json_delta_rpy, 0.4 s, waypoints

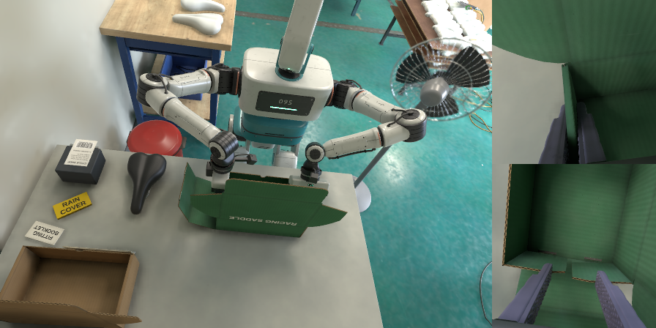R 464 -204 906, 1 1 -100, 100 -1 1, 62. L 514 92 840, 64 -1 -77, -1 -100 0, 9. Base. Camera 952 -206 1781, -58 8 -81, -3 99 12

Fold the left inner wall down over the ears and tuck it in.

{"right": {"position": {"x": -1.0, "y": -1.0, "z": -7.0}, "rotation": {"roll": -0.2, "pitch": 0.8, "yaw": 0.0}, "grip": 0.49}, "left": {"position": {"x": 0.7, "y": 0.1, "z": -28.2}, "rotation": {"roll": 0.0, "pitch": 0.6, "yaw": 0.2}, "grip": 0.06}, "base": {"forward": 0.0, "left": -0.1, "turn_left": 0.0}}
